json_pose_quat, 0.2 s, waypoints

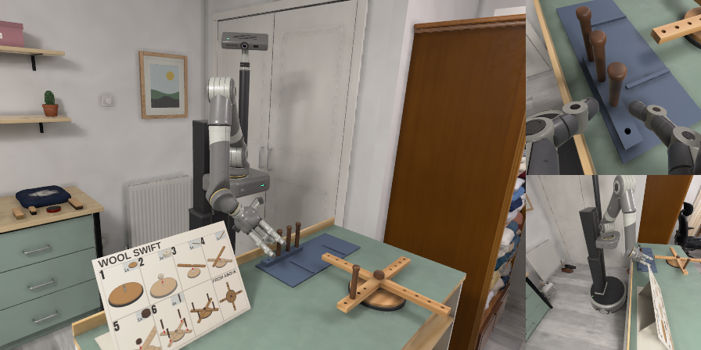R 390 -76 115, 33 67 -66, 90 -45 0, 36, tips 0 -30 175, 30 122 159, 0 29 178, -30 124 157. Base. Camera 1265 -997 710, -69 68 -25, 70 72 4
{"arm": {"position": [0.390, -0.076, 0.115], "rotation": [0.216, -0.776, -0.480, -0.348], "gripper": 0.036, "thumb": [0.000, -0.030, 0.175], "index": [0.030, 0.122, 0.159], "middle": [0.000, 0.029, 0.178], "ring": [-0.030, 0.124, 0.157]}, "base": [0.000, 0.000, 0.000]}

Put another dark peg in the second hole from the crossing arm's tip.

{"arm": {"position": [0.391, -0.075, 0.114], "rotation": [0.215, -0.776, -0.481, -0.347], "gripper": 0.035, "thumb": [0.000, -0.029, 0.175], "index": [0.030, 0.126, 0.156], "middle": [0.000, 0.028, 0.178]}}
